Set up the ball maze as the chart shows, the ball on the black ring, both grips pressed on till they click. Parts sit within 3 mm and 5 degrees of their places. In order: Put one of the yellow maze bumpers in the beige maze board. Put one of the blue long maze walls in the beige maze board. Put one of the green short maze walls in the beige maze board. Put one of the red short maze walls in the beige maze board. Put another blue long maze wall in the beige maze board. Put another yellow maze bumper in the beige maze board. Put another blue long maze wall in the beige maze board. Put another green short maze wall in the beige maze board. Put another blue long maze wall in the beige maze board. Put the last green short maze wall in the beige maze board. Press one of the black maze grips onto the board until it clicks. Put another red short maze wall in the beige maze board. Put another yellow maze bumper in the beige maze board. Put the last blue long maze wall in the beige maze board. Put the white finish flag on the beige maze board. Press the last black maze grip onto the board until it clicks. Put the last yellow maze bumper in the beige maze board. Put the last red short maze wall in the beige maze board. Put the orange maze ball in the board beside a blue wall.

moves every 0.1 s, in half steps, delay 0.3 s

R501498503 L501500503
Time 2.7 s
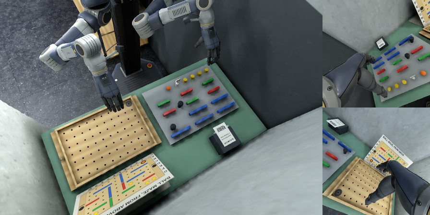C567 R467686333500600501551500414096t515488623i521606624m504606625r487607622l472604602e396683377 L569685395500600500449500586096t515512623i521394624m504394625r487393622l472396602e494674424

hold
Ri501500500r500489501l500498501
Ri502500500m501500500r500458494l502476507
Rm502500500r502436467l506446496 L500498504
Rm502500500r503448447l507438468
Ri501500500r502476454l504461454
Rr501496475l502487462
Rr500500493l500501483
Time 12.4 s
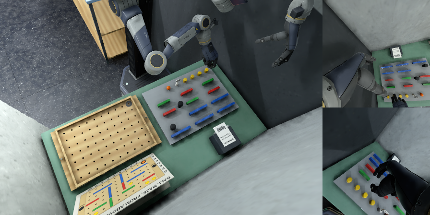C567 R587717408500600500570500428033t515524624i523572625m506572625r490540565l479539559e512676374 L619643368459591505432466565096t515512623i521394624m504394625r487393622l472396602e577631428

R517576521
R506562509
R501542503
R499526502
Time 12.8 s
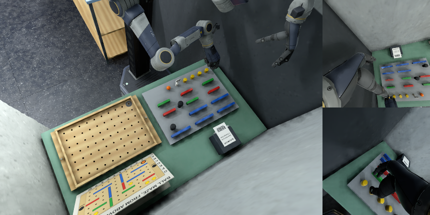C567 R594735417500600500570501429037t515521624i524573625m506573625r490540566l479539560e517682382 L619643368459591505432466565096t515512623i521394624m504394625r487393622l472396602e577631428

R499512502
R499504502
R497500501
hold
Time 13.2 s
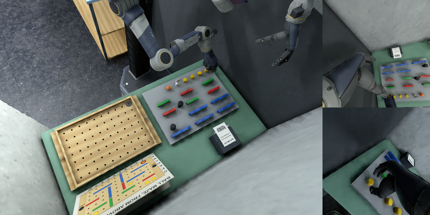C567 R595742417500600500570500429037t515521624i524573625m506573625r490540566l479539560e516685384 L619643368459591505432466565096t515512623i521394624m504394625r487393622l472396602e577631428

hold
hold
hold
R501514503t500505500i500495500m500495500e504498501
R502528501
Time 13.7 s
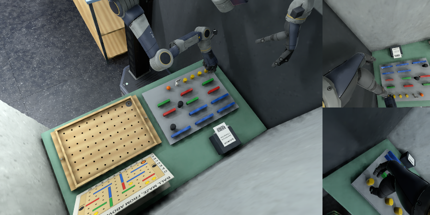C567 R595742417500600501570500429037t515521624i524573625m506573625r490540566l479539560e516686384 L619643368459591505432466565096t515512623i521394624m504394625r487393622l472396602e577630428

R500530500499500502500i500495500m500495500
R499522502t500504500i500495500m500495500
R499514502t500503500i500495500m500495500
R499508502t500503500i500495500m500495500
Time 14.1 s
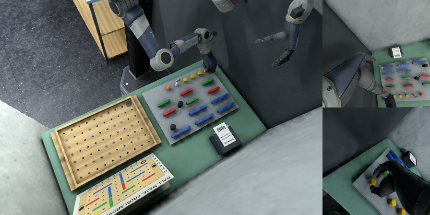C567 R595747417500600500570500429028t515525624i524568625m506568625r490540566l479539560e516686385 L619643368459591505432466565096t515512623i521394624m504394625r487393622l472396602e577631428

Rt500504500i500495500m500495500
Rt500504500i500495500m500495500
R497498501t500499500i500494500m500499500
Rt500503499i499498499m500498499
